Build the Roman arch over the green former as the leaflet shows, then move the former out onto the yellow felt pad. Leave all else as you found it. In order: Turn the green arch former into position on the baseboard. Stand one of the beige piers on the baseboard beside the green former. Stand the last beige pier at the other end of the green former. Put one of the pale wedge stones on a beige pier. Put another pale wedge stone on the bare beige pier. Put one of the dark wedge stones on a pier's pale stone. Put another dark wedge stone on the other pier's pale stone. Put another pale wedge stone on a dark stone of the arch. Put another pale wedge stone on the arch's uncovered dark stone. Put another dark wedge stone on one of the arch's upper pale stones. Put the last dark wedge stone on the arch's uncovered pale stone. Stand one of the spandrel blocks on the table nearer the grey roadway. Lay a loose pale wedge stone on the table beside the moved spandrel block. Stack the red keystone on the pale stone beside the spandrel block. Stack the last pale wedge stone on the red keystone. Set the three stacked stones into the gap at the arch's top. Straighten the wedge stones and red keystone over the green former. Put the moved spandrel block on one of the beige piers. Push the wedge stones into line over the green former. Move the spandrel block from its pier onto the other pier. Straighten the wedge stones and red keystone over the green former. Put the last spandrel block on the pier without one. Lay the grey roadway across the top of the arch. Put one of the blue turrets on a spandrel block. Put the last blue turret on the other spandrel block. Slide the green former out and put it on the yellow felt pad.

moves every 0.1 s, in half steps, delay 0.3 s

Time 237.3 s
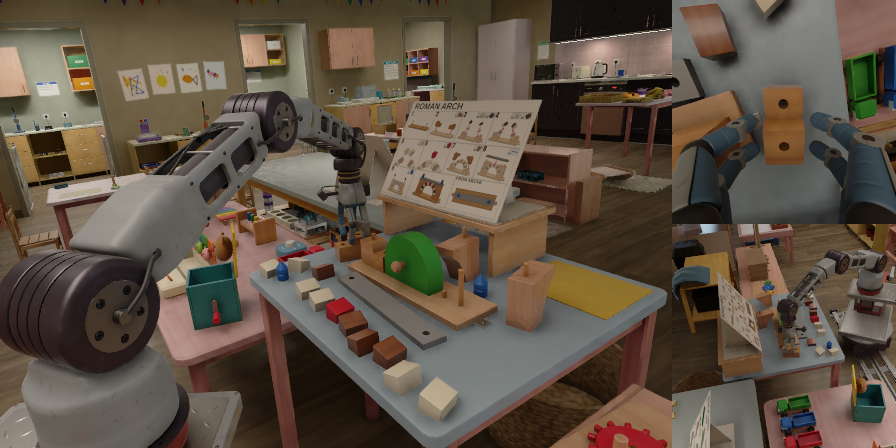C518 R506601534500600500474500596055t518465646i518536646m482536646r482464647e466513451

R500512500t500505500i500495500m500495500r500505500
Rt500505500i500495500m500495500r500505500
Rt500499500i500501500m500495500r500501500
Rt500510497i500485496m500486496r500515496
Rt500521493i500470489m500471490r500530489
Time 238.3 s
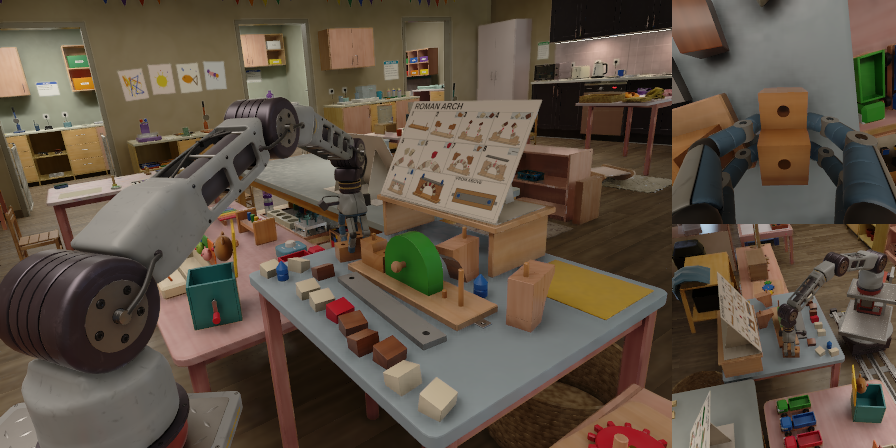C518 R506604534500600501474500596041t518472646i518529646m482529646r482472646e467515452

R504410493500526500500
R512396481500532500500
R519398466500534500500
R531408447500534500500
R537422434500534500500
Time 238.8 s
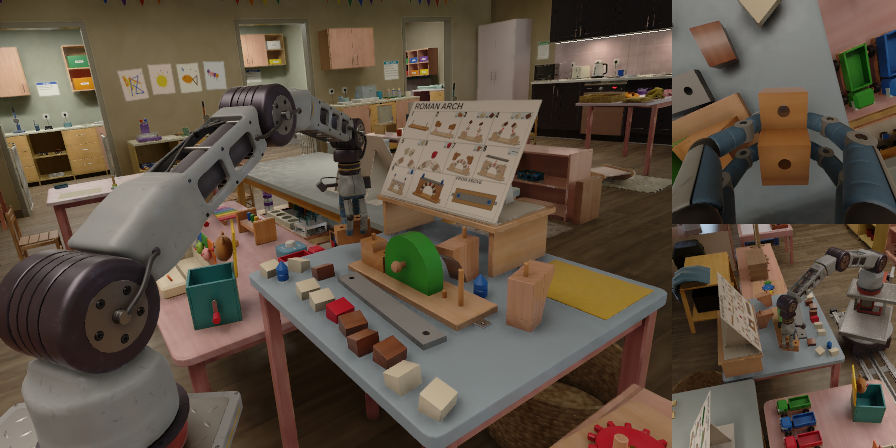C518 R507587532500600501489499599041t518472646i518529646m482529646r482472646e466507448

R545444422500534500500
R550460411500534500500
R552478405498534501500
R552486403498534501500
R554494404500534500500
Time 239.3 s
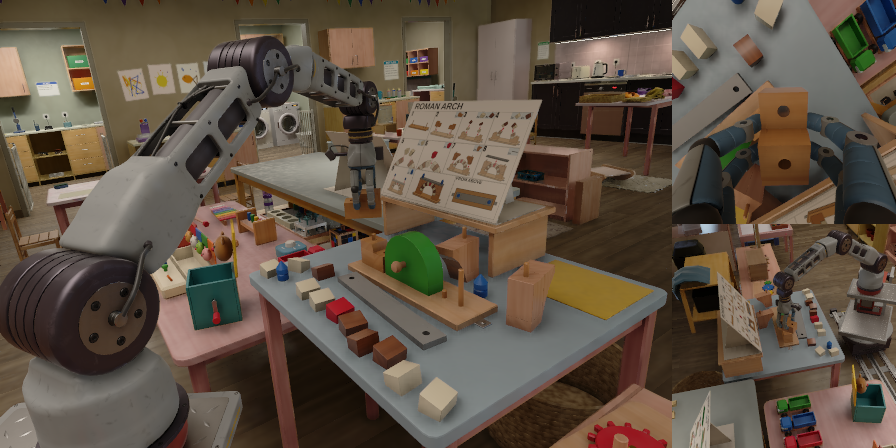C518 R518569512500600501523499597041t518472646i518529646m482529646r482472646e468489435

R554494404500534500500
R554496404500534500500
R554496404498534499500
R554494404498532499500
R552496405498532499500
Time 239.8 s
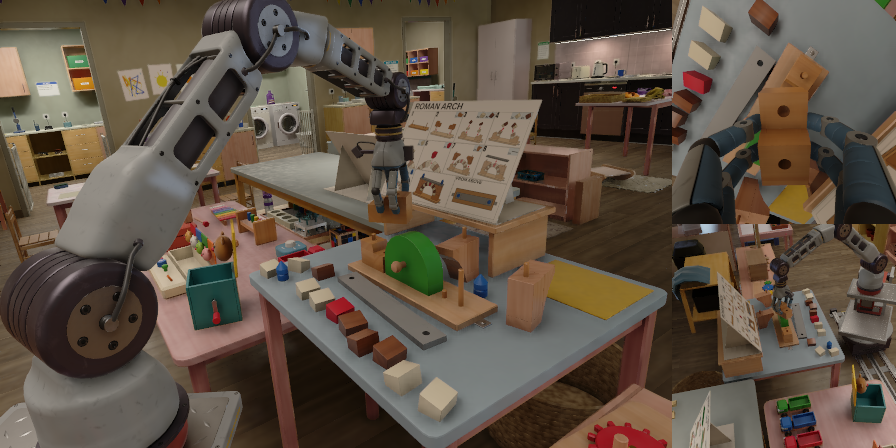C518 R531567490500600501549499587041t518472646i518529646m482529646r482472646e473478420

R552500403500534500500
R552504405500534500500
R550514411500532500500
R545524420500530500500
R536534438498526499500
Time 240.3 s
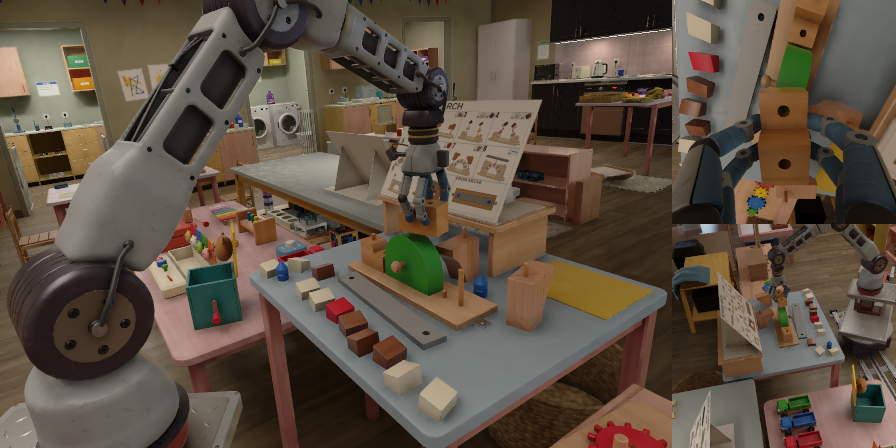C518 R545567465500600501572499569041t518472646i518529646m482529646r482472646e477472407

R524540457498520499500
R511538478500514500500
R505530491500508500500
R502516499
R500508500
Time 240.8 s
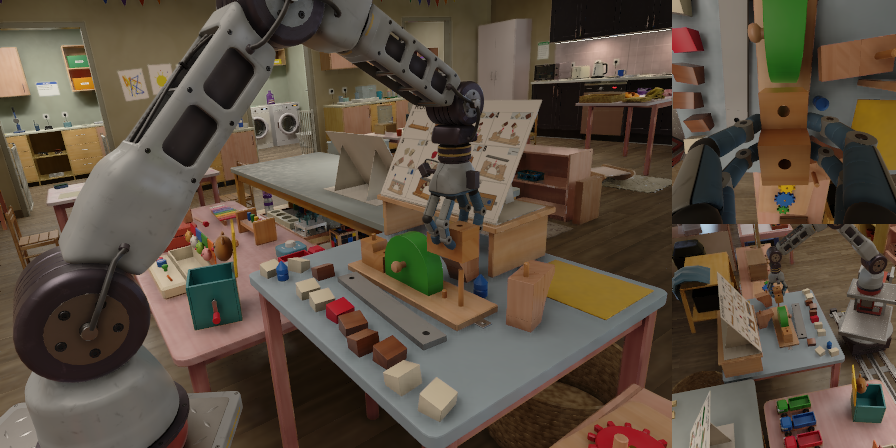C518 R553576451500600501586499552041t518472646i518529646m482529646r482472646e482473402

R500500500
hold
hold
R500498500500502500500
hold
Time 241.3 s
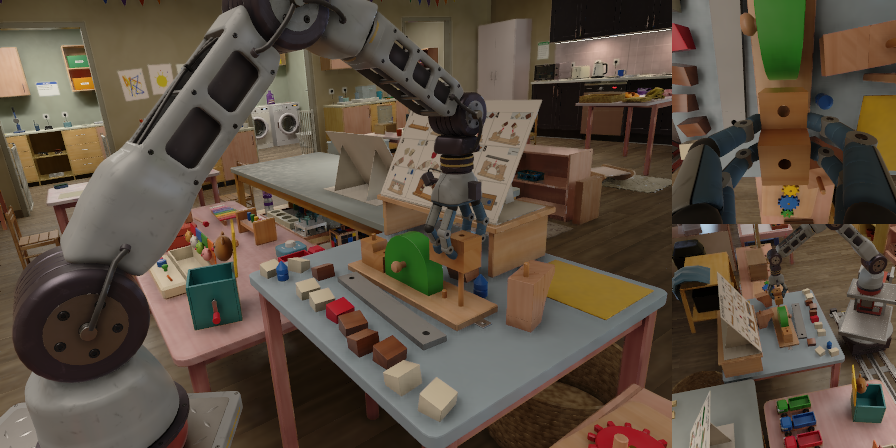C518 R553578451500600501586500551041t518472646i518529646m482529646r482472646e483474402

hold
hold
hold
hold
hold
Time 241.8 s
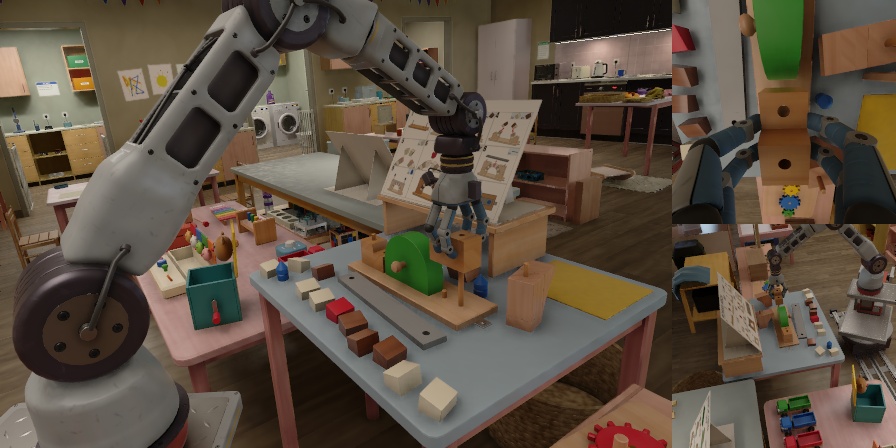C518 R553578451500600501586500551041t518472646i518529646m482529646r482472646e483474402

hold
hold
hold
hold
hold
